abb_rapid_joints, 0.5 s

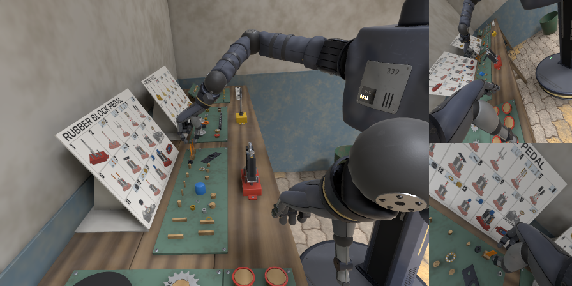R joints 110 59 -124 109 56 -61 82, 568 -327 83, 0 0 -100, 94 -35 0, 8, tips 15 31 124, 15 63 126, 7 44 74, -10 40 66, -22 39 60. L joints 52 48 -29 92 99 -102 -59, 496 265 141, 1 0 -100, 11 99 0, 96, tips 15 12 123, 21 -106 124, 4 -106 125, -13 -107 122, -28 -104 102. Torso joints 642. Base. Camera 708 494 447, -24 -87 -42, -95 30 -7
T_ROB_R: MoveAbsJ [110.5,59.3,-124.1,108.8,55.8,-61.1,82.2], vmax, fine, tool0;
T_ROB_R: g_MoveTo 7.8;
T_ROB_R: Set_thumb [15.2,30.6,124.4];
T_ROB_R: Set_index [15.1,62.9,125.8];
T_ROB_R: Set_middle [6.7,44.0,73.7];
T_ROB_R: Set_ring [-10.1,40.1,65.8];
T_ROB_R: Set_little [-21.6,39.2,59.5];
T_ROB_L: MoveAbsJ [52.1,48.0,-29.5,92.4,99.1,-102.4,-59.3], vmax, fine, tool0;
T_ROB_L: g_MoveTo 96.0;
T_ROB_L: Set_thumb [15.0,12.0,123.1];
T_ROB_L: Set_index [21.1,-105.7,124.2];
T_ROB_L: Set_middle [4.0,-106.2,125.3];
T_ROB_L: Set_ring [-12.6,-106.9,121.5];
T_ROB_L: Set_little [-28.2,-104.4,102.2];
Set_torso [641.5];
Set_base [0.0,0.0,0.0];

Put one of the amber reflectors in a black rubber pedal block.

T_ROB_R: MoveAbsJ [105.4,59.7,-121.1,108.2,52.8,-60.9,83.1], vmax, fine, tool0;
T_ROB_R: g_MoveTo 8.0;
T_ROB_R: Set_thumb [14.8,30.4,124.9];
T_ROB_R: Set_index [15.0,62.9,125.8];
T_ROB_R: Set_middle [6.7,44.0,73.8];
T_ROB_R: Set_ring [-10.2,40.0,65.8];
T_ROB_R: Set_little [-21.3,39.3,59.5];
T_ROB_L: MoveAbsJ [51.9,48.0,-29.5,92.4,99.0,-102.3,-59.4], vmax, fine, tool0;
Set_torso [642.6];
